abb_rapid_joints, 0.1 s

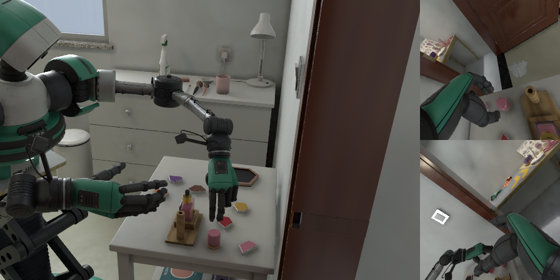R joints 37 20 -2 111 68 -59 62, 583 -93 301, 10 99 -8, 99 -10 -5, 96, tips 15 -12 123, 21 106 124, 4 106 125, -13 107 122, -28 104 102. L joints 95 42 -86 77 99 -55 -20, 635 135 110, -2 -1 -100, -62 79 1, 46, tips 15 -17 125, 24 -77 126, 6 -78 125, -10 -41 66, -21 -39 59. Torso joints 195. Camera 1058 -648 708, -45 79 -41, 86 51 4
T_ROB_R: MoveAbsJ [36.8,19.8,-2.3,111.1,68.0,-58.9,61.9], vmax, fine, tool0;
T_ROB_R: g_MoveTo 96.0;
T_ROB_R: Set_thumb [14.9,-12.0,123.1];
T_ROB_R: Set_index [21.1,105.6,124.2];
T_ROB_R: Set_middle [3.9,106.3,125.3];
T_ROB_R: Set_ring [-12.5,106.7,121.6];
T_ROB_R: Set_little [-28.1,104.4,102.2];
T_ROB_L: MoveAbsJ [95.5,41.6,-85.9,76.9,99.0,-55.1,-20.4], vmax, fine, tool0;
T_ROB_L: g_MoveTo 45.7;
T_ROB_L: Set_thumb [14.9,-16.8,124.6];
T_ROB_L: Set_index [24.2,-77.2,125.6];
T_ROB_L: Set_middle [6.0,-77.7,125.5];
T_ROB_L: Set_ring [-9.6,-40.6,66.3];
T_ROB_L: Set_little [-21.0,-39.3,59.5];
Set_torso [195.1];

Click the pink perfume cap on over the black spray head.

T_ROB_R: MoveAbsJ [36.8,19.8,-2.2,111.2,68.0,-58.9,61.9], vmax, fine, tool0;
T_ROB_L: MoveAbsJ [93.8,39.5,-87.7,73.8,99.2,-51.6,-22.4], vmax, fine, tool0;
T_ROB_L: g_MoveTo 46.1;
T_ROB_L: Set_thumb [15.1,-16.3,124.8];
T_ROB_L: Set_index [24.2,-77.2,125.5];
T_ROB_L: Set_little [-21.7,-39.4,58.9];
